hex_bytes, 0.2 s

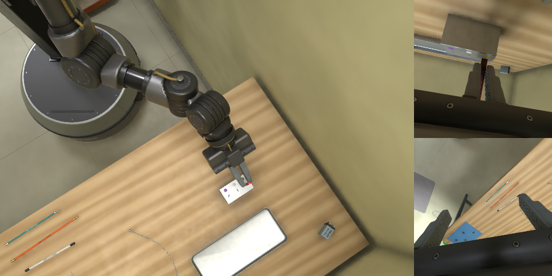R -500 592 32, 0 100 0, 100 0 1, 110. L 88 860 43, 43 61 -67, 84 0 54, 9. Camera 1732, 0 99 17, 100 0 0

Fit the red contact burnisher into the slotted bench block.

8008008008008008000008077FC803800800800FFC
